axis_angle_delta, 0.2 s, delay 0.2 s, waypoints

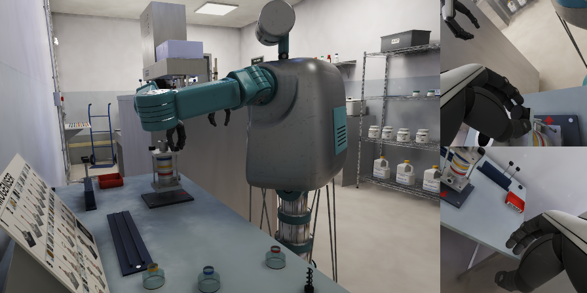R 421 -129 257, 0 0 -100, 70 71 0, 38, tips 14 20 124, 24 73 125, 7 73 125. L 370 240 208, 0 0 -100, -11 99 0, 24, tips 17 -27 124, 25 -67 126, 6 -66 124. Base. Camera -372 1018 393, 56 -81 -18, -82 -57 -3

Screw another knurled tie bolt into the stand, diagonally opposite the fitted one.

right position: -0.1 0.0 0.0; thumb: -0.1 0.1 0.0; middle: 0.0 0.0 0.0
left position: 0.0 0.0 0.0; rotation: 0.00 0.00 1.00 26.7; gripper: 2.1; thumb: -0.2 -0.3 0.0; index: -0.1 0.5 0.0; middle: 0.1 0.1 0.1
base: -0.1 0.0 0.0
